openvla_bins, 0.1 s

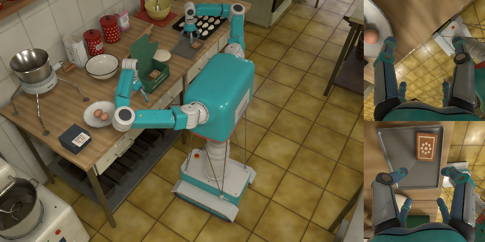R 52 -544 2223, 2 65 76, 18 74 -65, 87, tips 0 -50 123, 50 0 123, 0 50 123, -50 0 123. L -246 -131 1803, 3 65 76, 49 -67 56, 126, tips 0 73 123, 73 0 123, 0 -73 123, -73 0 123. Base. Camera 1446, -3 -65 -76

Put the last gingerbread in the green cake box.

135 128 141 128 128 128 176 128 128 128 128 128 128 128 128 128 128 128 128 128 128 128 128 128 128 255 128 128 128 128 128 128 128 128 128 128 128 128 128 128 128
